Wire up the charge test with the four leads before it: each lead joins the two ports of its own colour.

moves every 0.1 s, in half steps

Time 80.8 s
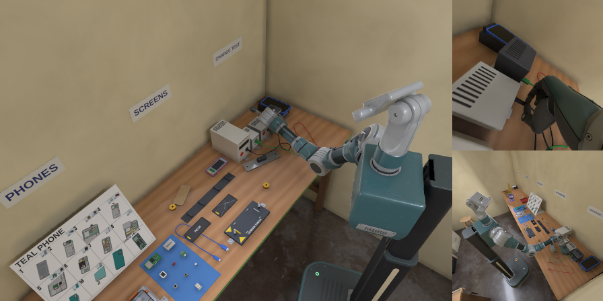C546 R538791562495600505570500572000t517537607i519552609m507544566r490542559l479541553e579760480

R482494509501508503500t501505497i501495496m500500498
R481494513i501494496m500500499r500500499
R478494514t502503499m500500501
R478496514502500501500
hold
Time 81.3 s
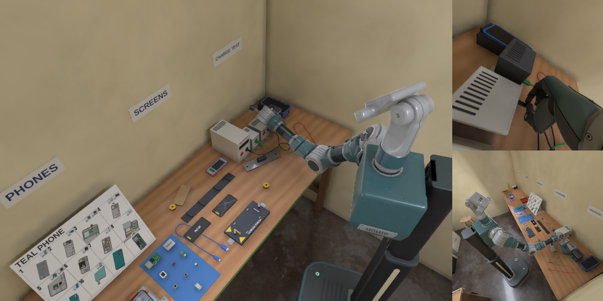C546 R537791563495600506573500569000t511540605i519551608m507544565r490542557l478542552e576758481

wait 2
Rt508504499
Rt509504499m500500499
Rr499501499
Ri500499500
Rt509504499m500500501r500500501l501499501
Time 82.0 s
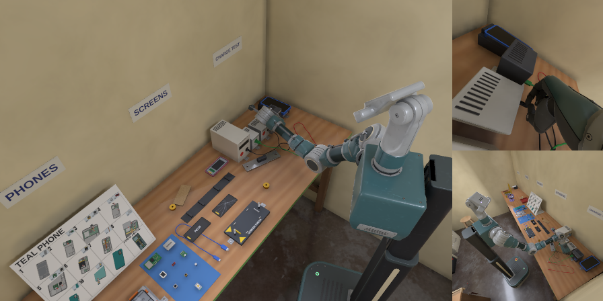C546 R536791563495600506573500569000t509541605i520548605m507544564r490543557l478542552e576758481

R489502504i500498500m500500503r500499503l501499502
R488504506i500498499l501499503
Rm500500503r500499503
R486504507i500499500m500500503
Rt509505499i500498500
